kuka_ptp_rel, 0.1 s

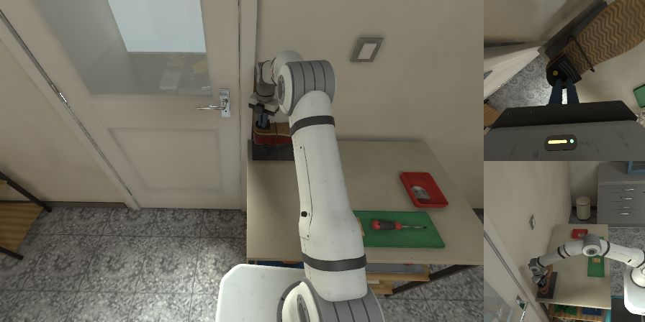R joints -11 54 67 0 60 38, 729 129 191, -1 0 -100, -46 -89 0, 10. Torso joints 594. Base. Head 5 50. Camera 0 156 820, 64 5 -77, 8 -100 0

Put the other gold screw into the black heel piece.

GRIP(23.0)
